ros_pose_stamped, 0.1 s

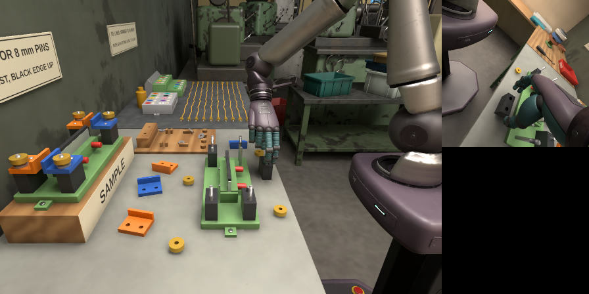R 360 -123 71, 0 0 -100, -4 100 0, 67, tips 15 6 125, 24 87 125, 6 88 126, -10 40 66, -21 39 60. Base. Camera 502 531 408, -3 -90 -44, -100 2 1
pose: {position: {x: 0.3595, y: -0.1227, z: 0.0715}, orientation: {x: -0.022, y: 1.000, z: 0.000, w: 0.001}}
gripper: {position: 0.0666}
thumb: {thumb_x: 0.0145, thumb_y: 0.0060, thumb_z: 0.1246}
index: {index_x: 0.0238, index_y: 0.0874, index_z: 0.1252}
middle: {middle_x: 0.0058, middle_y: 0.0878, middle_z: 0.1258}
ring: {ring_x: -0.0098, ring_y: 0.0405, ring_z: 0.0661}
little: {little_x: -0.0215, little_y: 0.0388, little_z: 0.0598}
base: {forward: 0.0000, left: 0.0000, turn_left: 0.000}

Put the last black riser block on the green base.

pose: {position: {x: 0.3596, y: -0.1226, z: 0.0665}, orientation: {x: -0.022, y: 1.000, z: 0.000, w: 0.001}}
gripper: {position: 0.0668}
thumb: {thumb_x: 0.0146, thumb_y: 0.0055, thumb_z: 0.1244}
index: {index_x: 0.0239, index_y: 0.0883, index_z: 0.1251}
middle: {middle_x: 0.0057, middle_y: 0.0882, middle_z: 0.1255}
ring: {ring_x: -0.0099, ring_y: 0.0406, ring_z: 0.0662}
little: {little_x: -0.0212, little_y: 0.0387, little_z: 0.0598}
base: {forward: -0.0001, left: 0.0000, turn_left: 0.000}
